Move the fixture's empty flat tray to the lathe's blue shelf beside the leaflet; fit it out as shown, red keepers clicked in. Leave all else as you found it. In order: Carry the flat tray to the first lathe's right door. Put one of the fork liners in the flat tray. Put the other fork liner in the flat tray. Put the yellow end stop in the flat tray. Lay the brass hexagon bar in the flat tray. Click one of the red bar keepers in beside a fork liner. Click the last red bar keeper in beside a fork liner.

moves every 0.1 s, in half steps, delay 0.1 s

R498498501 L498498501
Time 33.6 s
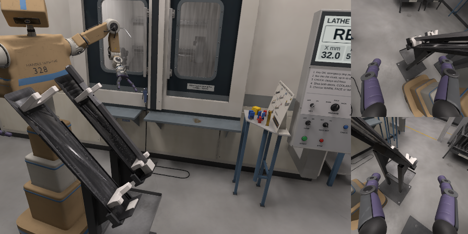C524 R342609430582552524534490406126t500426646i500574647e243575449 L421610617542562434436469430126t500575646i500426647e389513664

R493502500 L499494508500498500500
R484510499500502500500 L499488518497496500500e484492519
R477530500500504503500 L496476535493490500500e464486542
R474552505500506503500 L498464554490482503500e443478557
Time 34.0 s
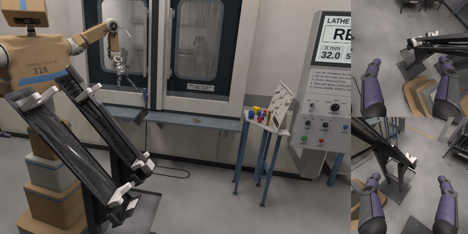C524 R340611429582552523533490406126t500426646i500574647e242575450 L422608619544561434437468429126t500575646i500426647e388512666

R481574514499506506500 L501458569485476506500e436478555
R491594524499504508500 L506456575479470508500e445484543
R505604536497502510500 L514462572473466508500e459500538
R517604547496500511500 L521472562468464511500
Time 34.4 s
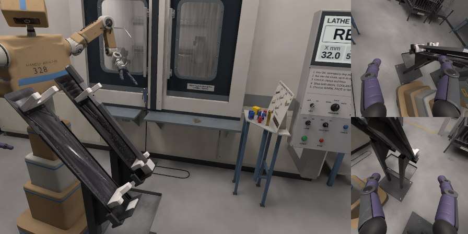C524 R337629433580556520530491405126t500426646i500574647e241580454 L423599634554555436454456423126t500575646i500426647e376508677

R523600558497498512500 L525486546465464514500
R526598565497496512500 L524498529462466513500
R527592570494494512500 L524506512461470514500
R526588575494492512500 L525514496458472517500
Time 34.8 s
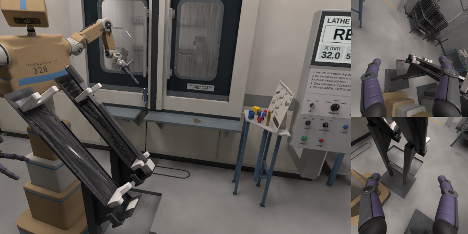C524 R343652445575563521533491406126t500426646i500574647e246589458 L429597642565544438478432430126t500575646i500426647e370512685

R526584578494490512500 L526522478456476518500
R527586582492488513500 L527526460454480519500
R526582585491486514500 L528526444454484519500
R523578588491484514500 L527524430456490521500
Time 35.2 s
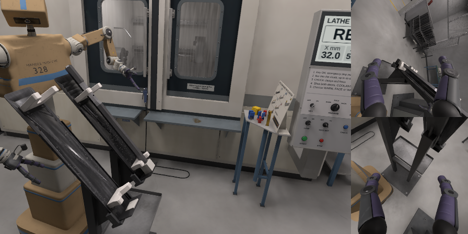C524 R349671462567570523542490410126t500426646i500574647e254600464 L435602636569533436500411454126t500575646i500426647e368527692

R520574587490482513500 L529522421456494521500
R517572590488480514500 L527518415457496522500
R515564586487480512500 L524510415462498519500
R513556578488480511500 L519504416468502517500
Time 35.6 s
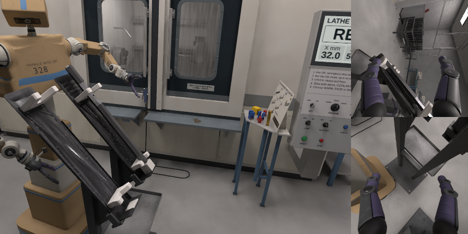C524 R354687482556579526555487418126t500426646i500574647e263609471 L442607619569521431516402486126t500575646i500426647e358557699

R509544563490482510500 L514502425475506514500
R506530541492488506500 L507500445483506510500
R500516523495494504500 L500498470491504504500
hold
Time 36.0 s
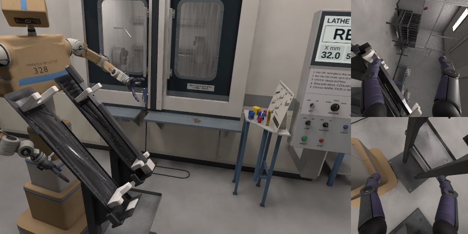C524 R356697493549583526564485425126t500426646i500574647e271613477 L445608606565515426525403502126t500575646i500426647e357578692

R498498501
L497496500
hold
hold
hold
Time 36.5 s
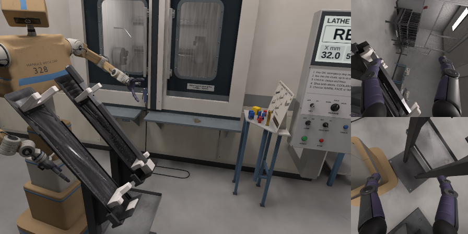C524 R356697494548584526565485425126t500426646i500574647e271613478 L445608605565515425525403503126t500575646i500426647e357579691

R497496500 L496494498
R496496498
hold
L496496498
hold
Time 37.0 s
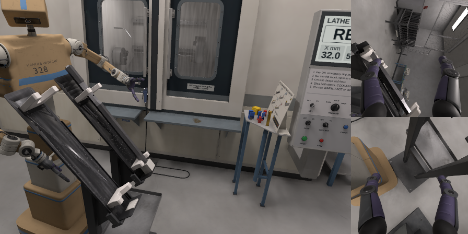C524 R356697494548584526565485425126t500426646i500574647e271613478 L445607605565515425525403502126t500575646i500426647e357579691

hold
B498504495
B493510487
B488517478
B484525469
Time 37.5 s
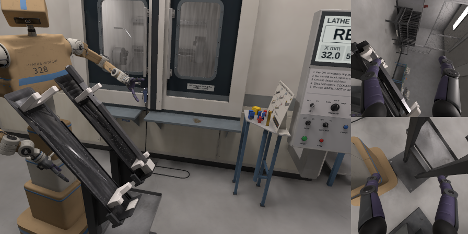C524 R354697494549584525564486424126t500426646i500574647e269613481 L445607604564515424525403502126t500575646i500426647e359579693

B481531462
B478536455
B475541449
B474544445
